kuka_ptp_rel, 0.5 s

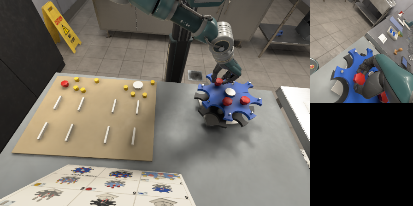R joints 100 37 -120 116 96 -34 -16, 407 7 156, -1 -9 -100, 4 99 -9, 26, tips 16 24 124, 25 65 125, 6 66 125, -10 41 57, -22 41 52. Torso joints 820. Base. Camera 808 -357 611, -58 13 -81, 17 98 4

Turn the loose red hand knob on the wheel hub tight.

PTP_REL {A1 -4.23, A2 1.48, A3 3.85, A4 9.01, A5 -39.44, A6 -13.40, A7 63.57}
GRIP(11.2)
SET_ring({ring_x 0.4, ring_y 1.0, ring_z -1.1})
SET_little({little_x -0.6, little_y 1.3, little_z -1.1})
